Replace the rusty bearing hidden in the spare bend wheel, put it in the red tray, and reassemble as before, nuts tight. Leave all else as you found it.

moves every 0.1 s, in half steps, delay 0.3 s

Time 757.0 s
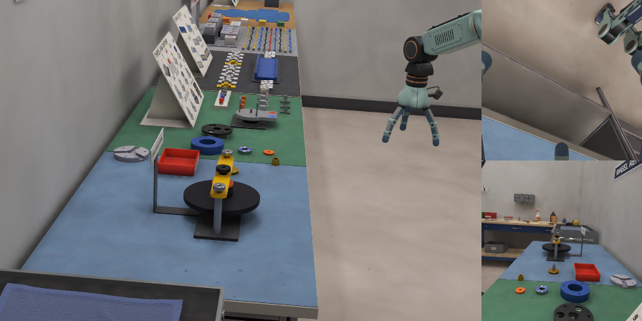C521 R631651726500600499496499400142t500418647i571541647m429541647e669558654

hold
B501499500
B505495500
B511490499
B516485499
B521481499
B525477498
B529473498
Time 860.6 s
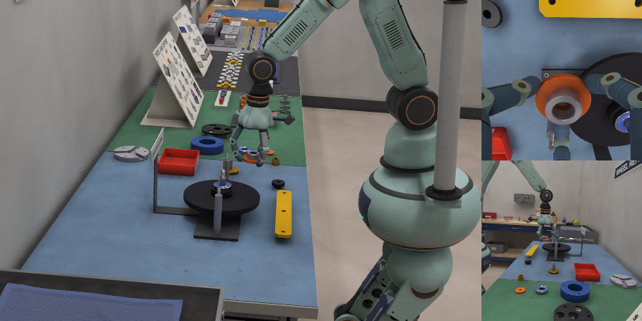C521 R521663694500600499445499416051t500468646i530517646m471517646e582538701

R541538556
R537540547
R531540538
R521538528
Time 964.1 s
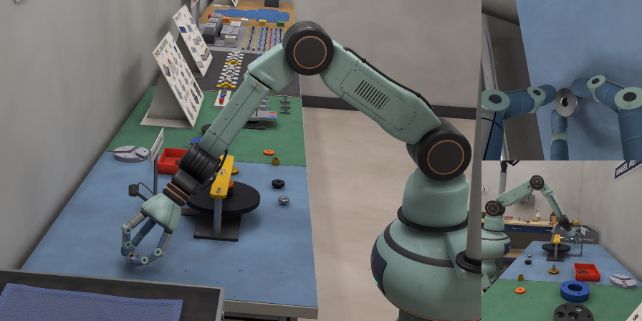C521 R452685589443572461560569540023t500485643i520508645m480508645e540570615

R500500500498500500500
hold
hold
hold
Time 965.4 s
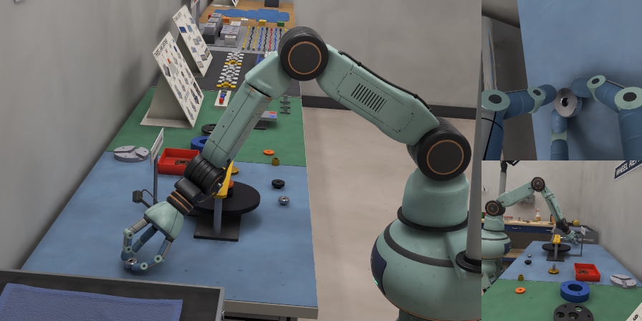C521 R452688589439568459557573538023t500485643i520508645m480508645e538573616

hold
hold
R500502500
R500504500
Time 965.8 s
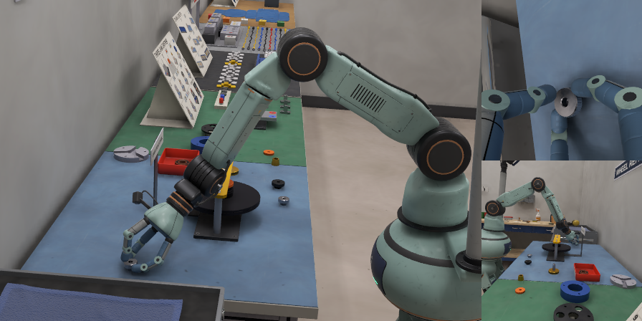C521 R452689589439568459557573538023t500485643i520508645m480508645e538574616

R500504500
R500504500
R500500500
hold
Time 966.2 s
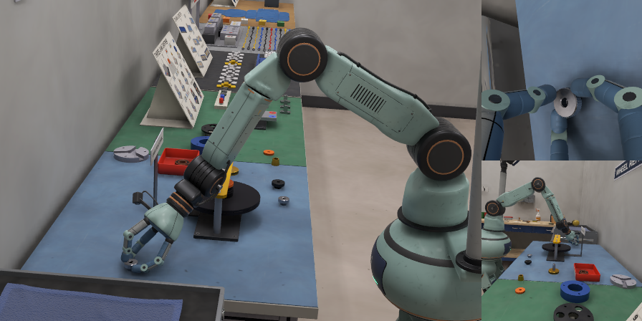C521 R452689590439568459557573538023t500485643i520507645m480508645e538574616

hold
hold
hold
hold
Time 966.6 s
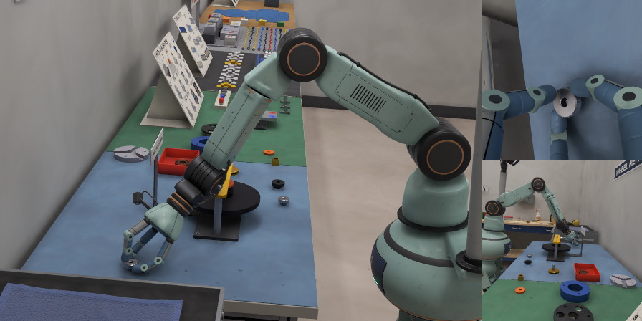C521 R452689590439568459557573538023t500485643i520507645m480508645e538574616

R500498498t500499500i493500497m508499497
Rt500493502i498503500m503502499
R500498500t500486503i505507501m496506501
R500498500t500485503i507508502m493508502
R500498500i507508501m493507501
R500496500i504504501
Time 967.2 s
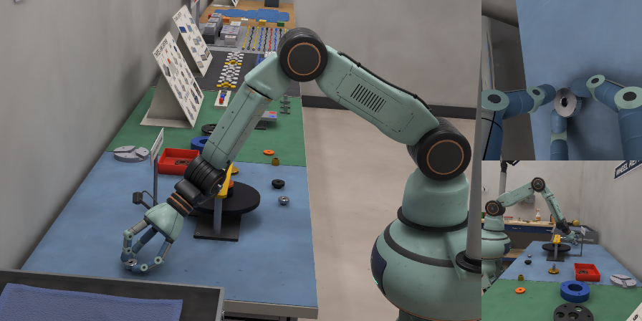C521 R452689589439568459557573538025t500483644i521507645m479508645e538574616

R500486500m498501500
R500474500502498500500
R500476498510492491500
R500486498518488481500
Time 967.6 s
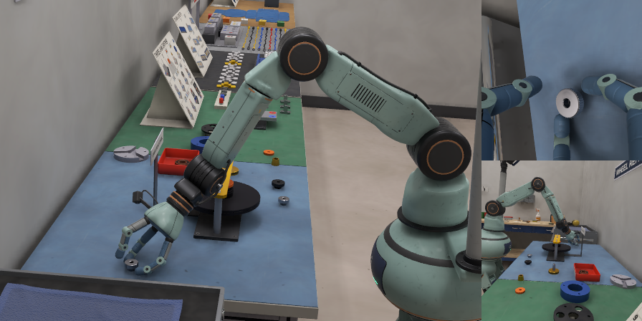C521 R452689589439568459557573538047t500469647i527516646m473516647e538573616

R498490498522486479500
R498492500522486481500
R498492500522484481500
R498494500522484479500
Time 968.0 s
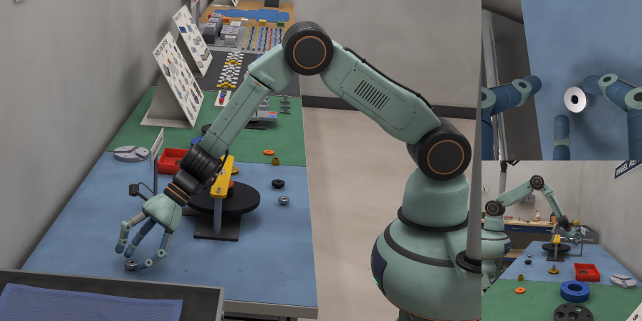C521 R452684589446575461559566546048t500468647i528516647m472516647e541570615

R498496500523484476500
R498494500526486478500
R498492500526486478500
R500494500524484478500
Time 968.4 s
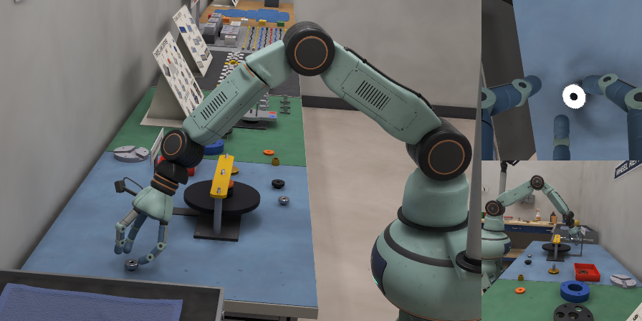C521 R452683589463587468561549562048t500468647i528516647m472516647e540570613

R498494500524484478500
R498494500524484478500
R498494498524484478500
R498496498522486481500
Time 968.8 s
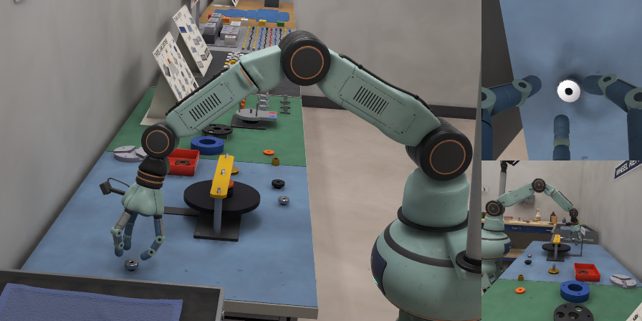C521 R452682590481596482559526576048t500468647i528516647m472516647e538575609

R500498498515492486500
R500498498507496494500
R500500500
hold
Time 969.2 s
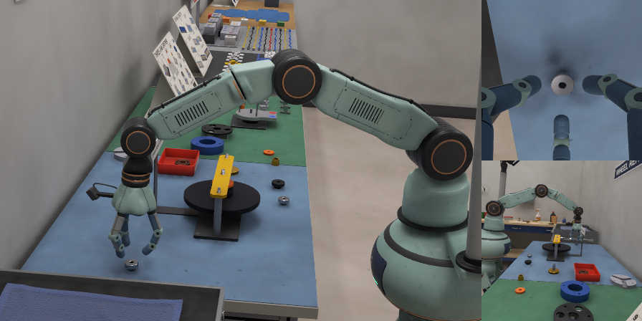C521 R452681590498600497553504585048t500468647i528516647m472516647e533584604

hold
R500500500
R500504500t500502499i497498499m502499499
R502514502t500507498i492495497m508496497
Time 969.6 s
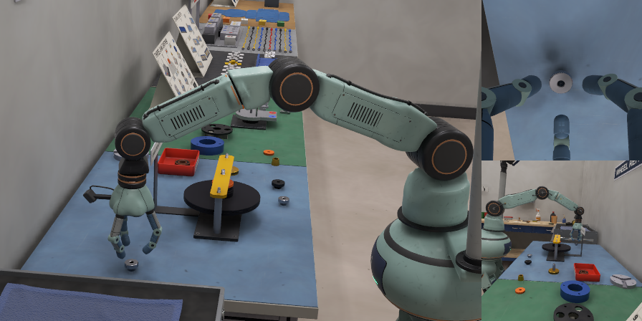C521 R452681590500600500551500586048t500468647i528516647m472516647e533587603

R502526502t500502499i498498499m502499499
R500532500t500506499i493496498m507496498
R500532500t500500501i500500501m500500501
R500524500t500505499i494496498m506497499
R500518500t500502501i499499502m504498502
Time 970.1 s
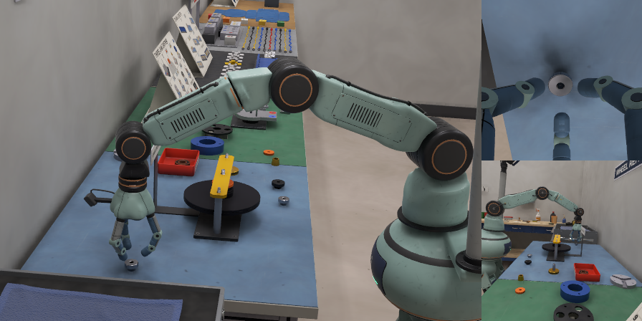C521 R453683590500600500551500586038t500472645i523513645m477514645e532588603

R500512500t500503501m501499502
R500508500t500502501i499500502m501499502
Rt500504500i497498500m502498500
R500500500t500502499i497499498m503498498
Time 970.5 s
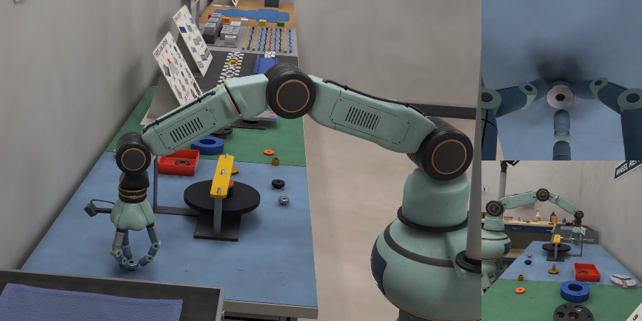C521 R453689590500600500551500586030t500476645i519511645m481511645e531591603

Rt500507498i491495496m509495496
Rt500511495i486492493m515492493
Rt500513494i485491492m516491492
hold
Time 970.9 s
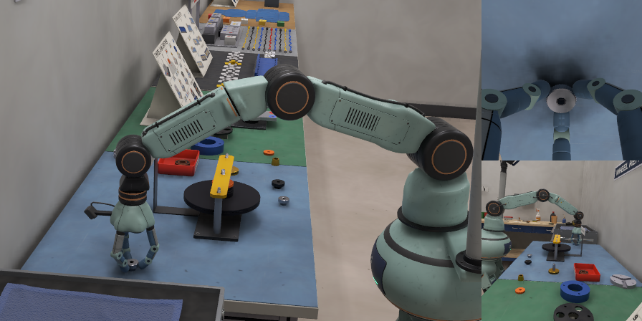C521 R453690590500600500551500586027t500478647i518511646m481510647e531591603

R500492500t500511495
R500480500
R502468502500492500500
R508460508500476500500
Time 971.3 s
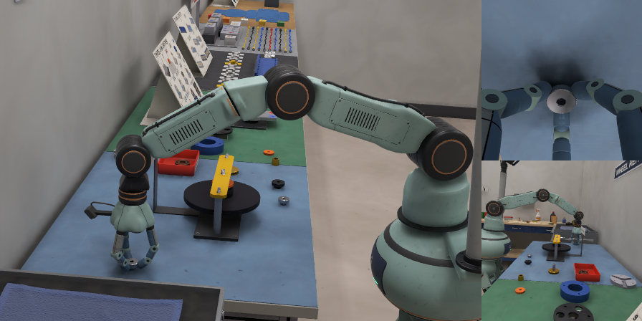C521 R453690590500600500551500586024t500480646i517510645m483510646e531591603

R516458517500454500500
R521462522500428500500
R524466525500414500500
R527470529502410500500
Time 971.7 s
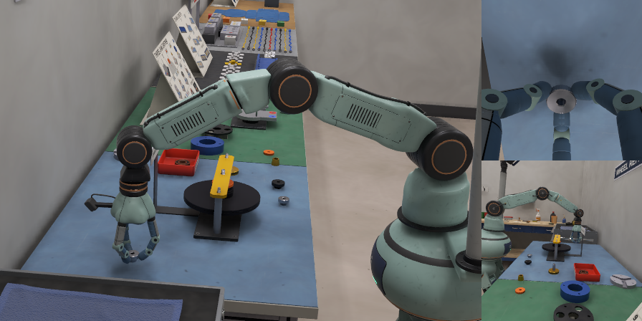C521 R453684591500600500544500590024t500480646i517510645m483510646e533587603

R530474532502410500500
R530476532502410500500
R532478532502408498500
R532478532502406498500
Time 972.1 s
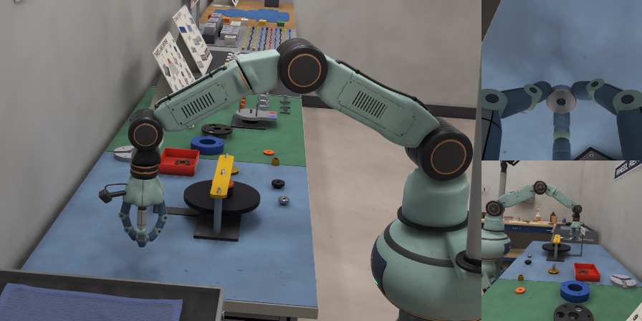C521 R459676596499600500486500599024t500480646i517510645m483510646e537576606

R530478532500410500500
R530478532500410500500
R532478534502408500500
R532480534502408498500
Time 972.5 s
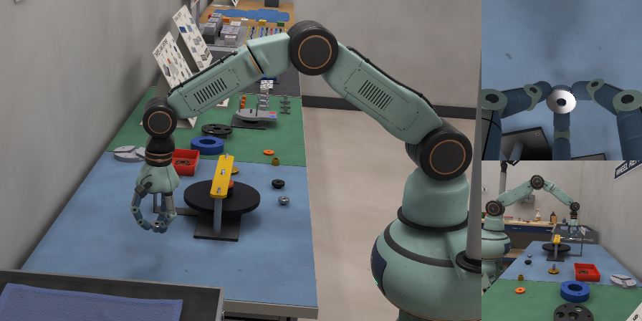C521 R466671603500600500426500567024t500480646i517510645m483510646e542568610

R530480532502408498500
R530478532502408500500
R532478532502410500500
R532478532502408500500
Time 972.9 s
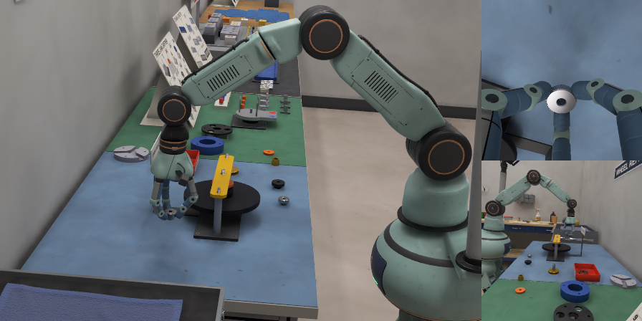C521 R472667610500600500400500506024t500480646i517510645m483510646e548560614

R530478534502408500500
R530478532502410498500
R532480532502410498500
R532480532500408500500
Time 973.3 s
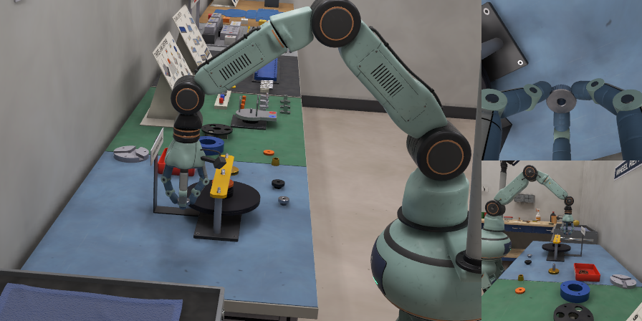C521 R479662617499600500420500440024t500480646i517510645m483510646e554554617

R530478532500408500500
R530480534502408500500
R532482534502408500500
R532484534502408500500
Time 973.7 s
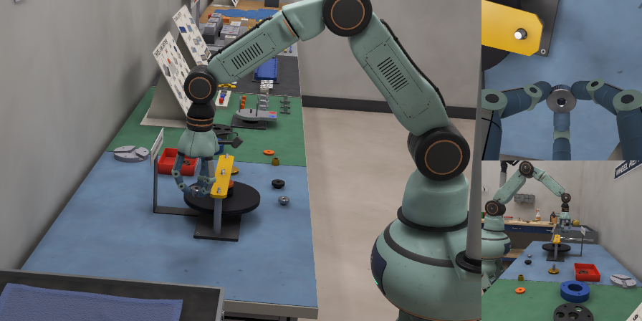C521 R486658624500600500475500403024t500480646i517510645m483510646e560549620

R532490534502408500500
R529500530502408500500
R524508523502418498500
R513514513502440498500
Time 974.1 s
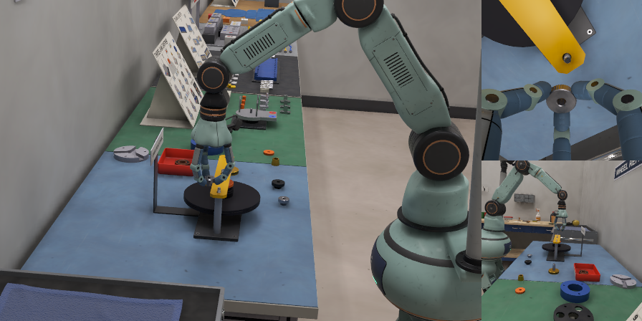C521 R493654632499600500543500410024t500480646i517510645m483510646e566544622

R503514503502464500500
R500506500500484500500
hold
hold
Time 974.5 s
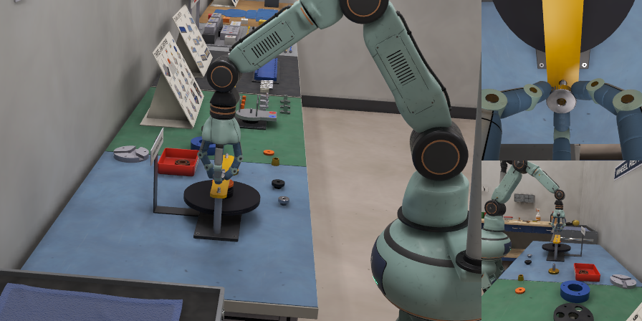C521 R498655637500600500585500448024t500480646i517510645m483510646e568543624

hold
R500502498
R501504496
R503506493
R503508495
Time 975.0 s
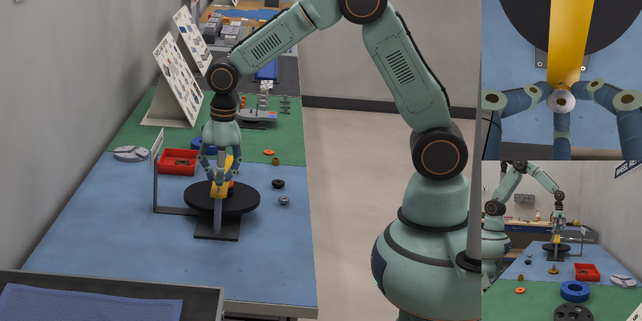C521 R498656637500600500589500454024t500480646i517510645m483510646e568543624

R502510500
R500510500
R500510500
R500510500
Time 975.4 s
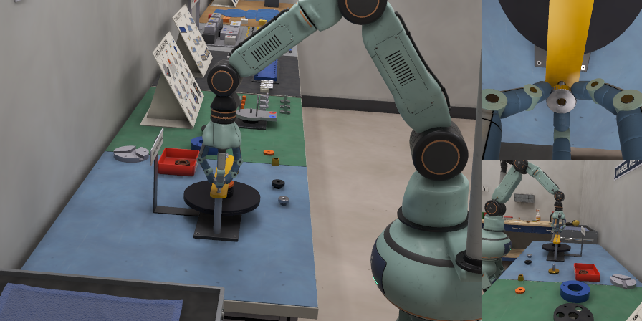C521 R498657636500600500589500454024t500480646i517510645m483510646e568543624

R500508500
hold
hold
R500502500500544500500
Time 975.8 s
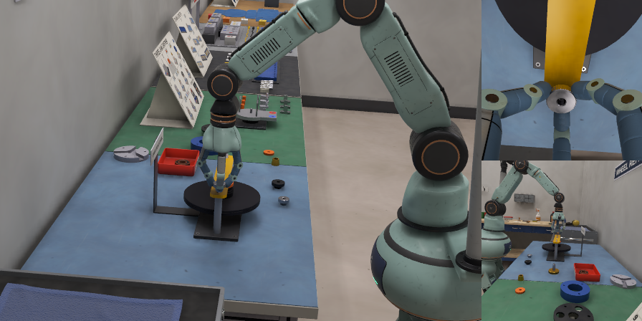C521 R498659636500600500589500454024t500480646i517510645m483510646e567544624

R500502500500590500500
R500502500500606500500t500512495i486493494m514490493
R500502500498608500500
R500502500498610500500
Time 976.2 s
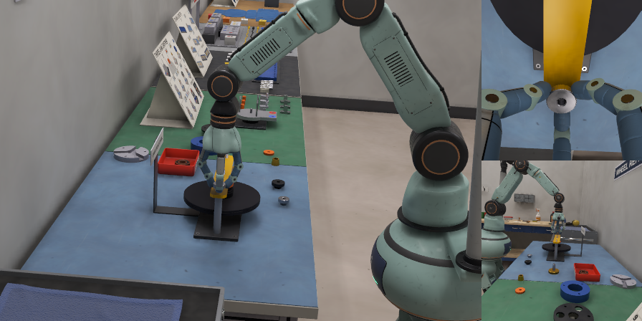C521 R498660636500600500582500443024t500480646i517509645m483510646e567544624

R500502500500608500500
R500502500500608500500
R500502500498608500500
R500502500498608500500
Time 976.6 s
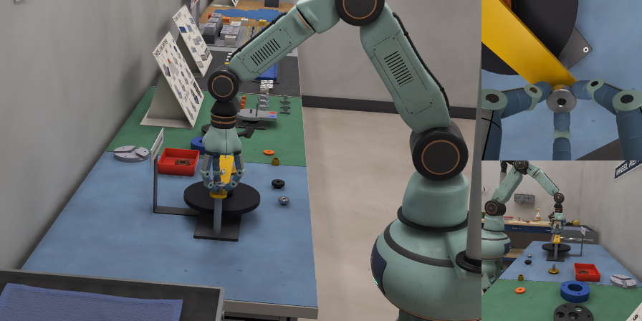C521 R498660636500600500516500401024t500480646i517509646m483510646e567544624

R500502500500608500500
R500502500500608500500
R500502500498608500500
R500502500498610500500
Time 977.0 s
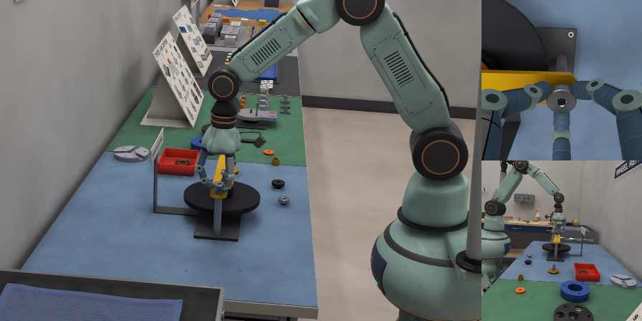C521 R498660636500600500439500420024t500480646i517510646m483510646e567544624

R500502500498610500500
R500502498498608500500
R500502498498608500500
R500502500498608500500
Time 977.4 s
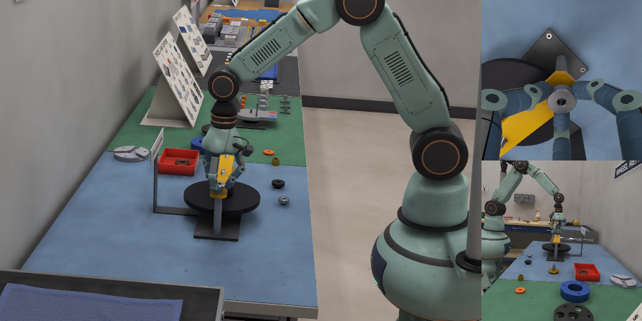C521 R498660636500600500401500490024t500480646i517510646m483510646e567544624

R500502500500610500500
R500502498500608500500
R500502498498608500500
R500502500498610500500
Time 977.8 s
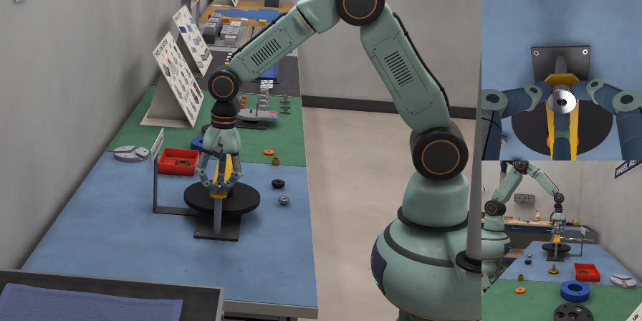C521 R498660636500600500424500565024t500480646i517510646m483510646e567544624

R500502500498608500500t500511495i485492492m514489491
R500502498498608500500
R500502498500608500500
R500502498500608500500
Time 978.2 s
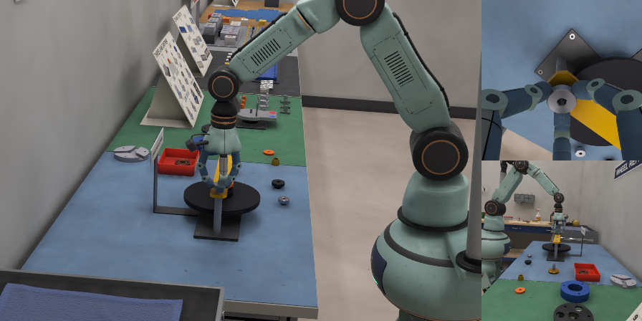C521 R498660636500600500495500600024t500480646i517510646m483510646e567544624

R500502498498608500500
R500502500498610500500
R500502500500600500500t500508497i489494495m511493495
R500500500500548500500t500503499i496498499m504498499
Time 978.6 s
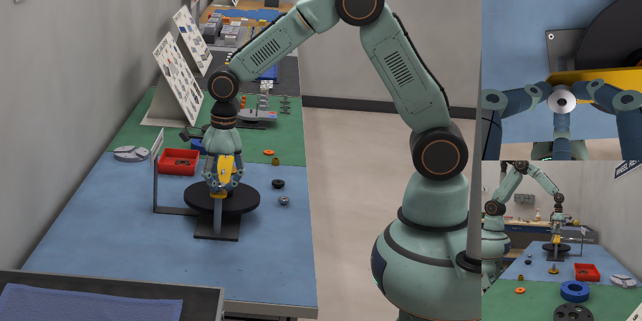C521 R498660636500600500568500573023t500480646i517510646m483510646e567544624

R500498502500488500500t500499500i501501500m499501500
R500498502500436500500t500497500i503502500m497501500
R500498500500404500500t500496500i505502500m496503500
R500500500502392500500t500495500i506503500m495504500
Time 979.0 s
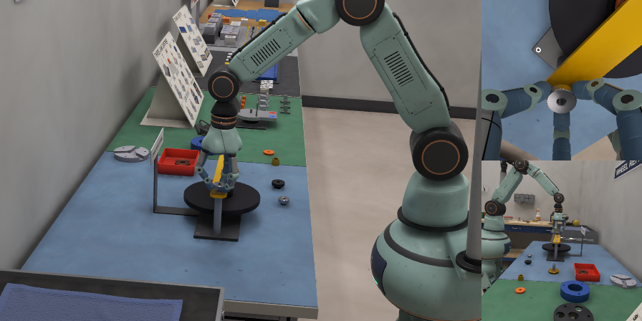C521 R498660636500600500598500518024t500479646i518510646m483510646e567544624

R498500500502388500500t500496500
R500500500500388500500
R500500500500390500500
R500500500500390500500
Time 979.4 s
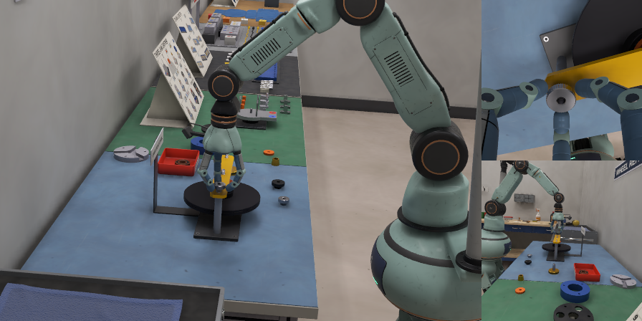C521 R499660636500600500570500572034t500475646i522512646m478512646e567544624

R500500500502388500500
R500500500502390500500
R500500500500388500500
R500500500500390500500
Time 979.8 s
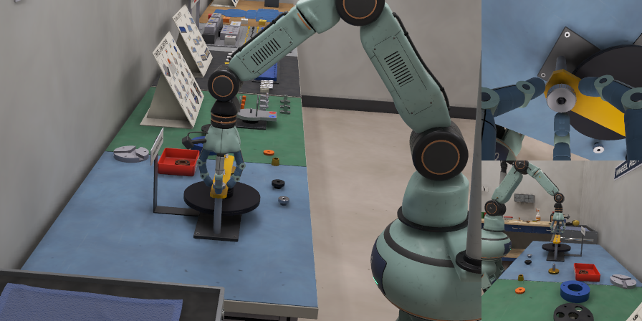C521 R498660636500600500493500600040t500472646i524514646m476514646e567544624

R500500500500388500500
R500500500502388500500
R500500500502390500500
R500500500500388500500
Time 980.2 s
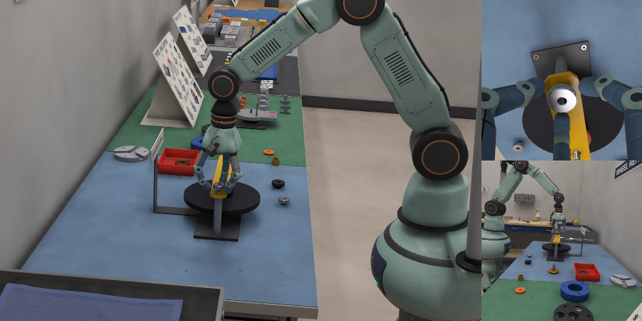C521 R498660636500600500422500563040t500472646i524514646m476514646e567544624

R500500500500388500500
R500500500502390500500
R500500500502390500500
R500500500502390500500
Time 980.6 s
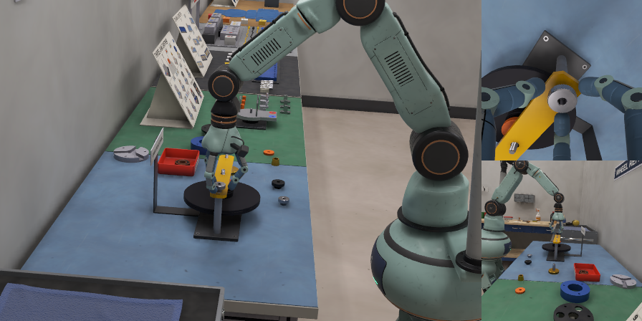C521 R498660636500600500401500484040t500472646i524514646m476514646e567544624

R500500500500390500500
R500500500500388500500
R500500500502388500500t500504500i496498500m504498500
R500500500502388500500i492496500
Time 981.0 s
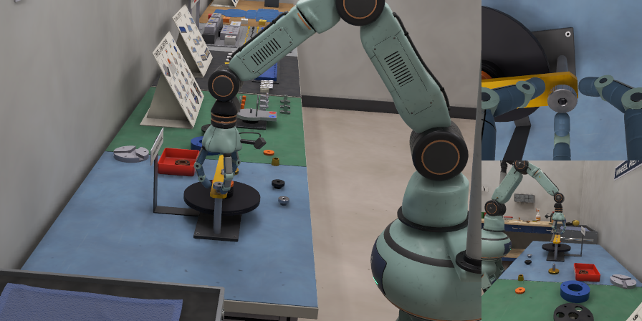C521 R498660636500600500445500416040t500472646i524514646m476514646e567544624

R500500500500390500500t500504500i497498500m504498500
R500500500500390500500t500504500i496498500m504497500
R500500500502394500500t500504500i497498500m504497500
R500500500502418500500t500501500i498499500m501499500
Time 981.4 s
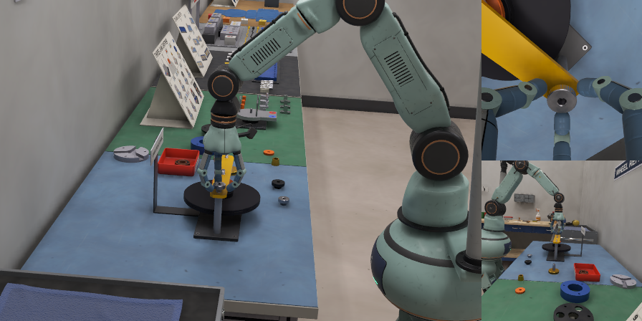C521 R498660636500600500525500403034t500475646i521512646m478513646e567544624

R500502500500450500500t500504498i493496497m507496497
R500502500500476500500t500509495i488492493m513494493
Rt500512495i485490492m516492492
hold
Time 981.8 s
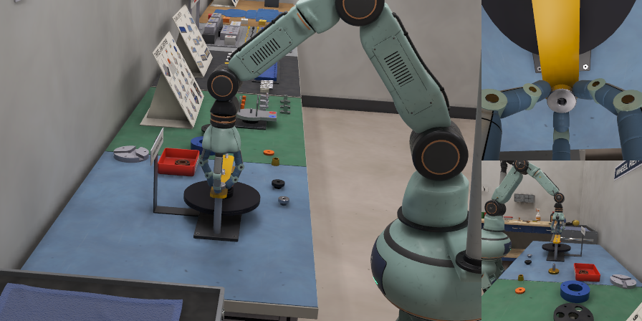C521 R498660636500600500584500445027t500479646i518511647m481510647e567544624

Rt500510496
R500498500500508500500
R500498500498544500500
R500500500498584500500
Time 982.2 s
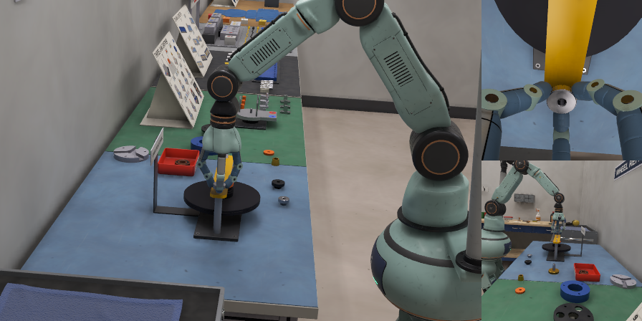C521 R498660636500600500589500454024t500480645i517510646m482510646e566544624

R500500502500604500500t500508497i488494494m511493495
R500500502500610500500t500509496i486493493m512492494
R500500500500608500500t500510495i485492492m513491492
R500500500500610500500
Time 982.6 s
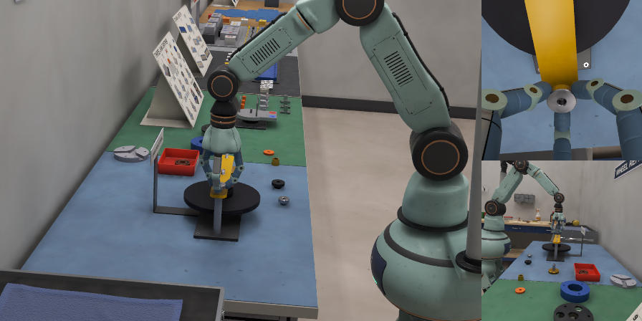C521 R498660636500600500570500429024t500480645i518509646m483510646e567544624

R500500502498608500500
R500500502498610500500
R500498502500608500500
R500498500500608500500
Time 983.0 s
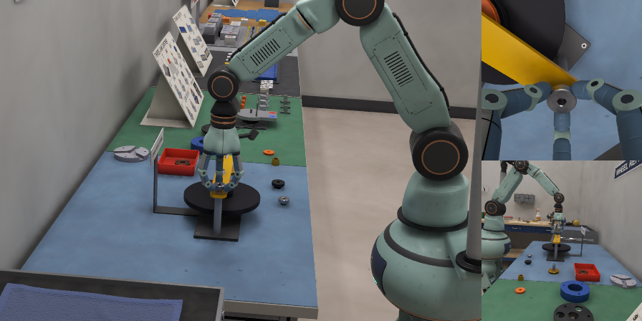C521 R498660636500600500496500400024t500480645i518509646m483510645e567544624

R500500500498608500500
R500500502498610500500
R500498502500610500500
R500498500500610500500
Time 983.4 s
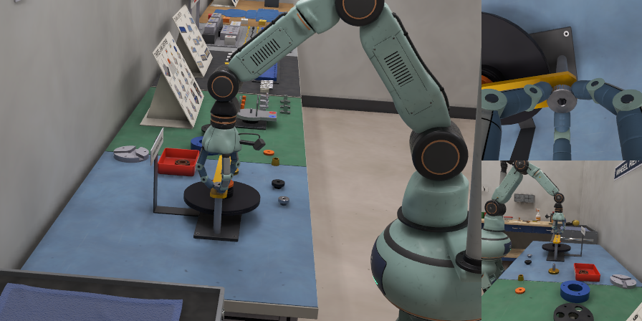C521 R498660636500600500425500434024t500480645i518509646m483510645e567544624

R500500500500608500500t500510496i484493492m512491494
R500500502498608500500
R500498500498606500500
R500500500500606500500
